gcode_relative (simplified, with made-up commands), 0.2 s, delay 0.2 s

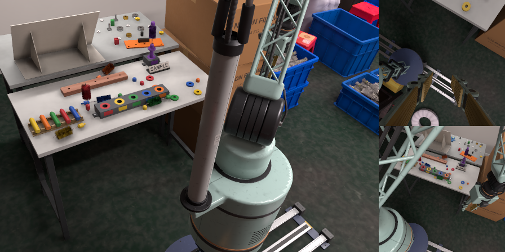R 365 -451 1005, -4 12 -99, 41 -91 -12, 54. Base. Camera -435 635 1858, 56 -49 -67, -57 -81 11

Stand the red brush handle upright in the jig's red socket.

G91 G1 X22.8 Y42.9 Z-0.7 A2.6 B-0.4 C7.8 S28.8
